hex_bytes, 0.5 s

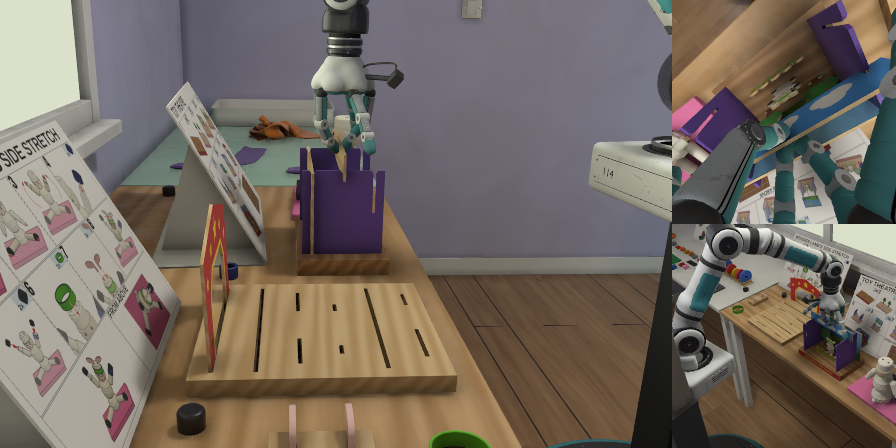R 13 207 1130, -1 100 -2, -100 -1 -7, 2, tips 0 -4 145, 112 -36 129, 6 10 146, -6 10 145, -112 -36 129. Base. Camera 399, 1 30 96, 100 -2 0

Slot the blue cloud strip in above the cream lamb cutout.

801802884800800800FE6800800800800800800800800800800800800800800800800800800
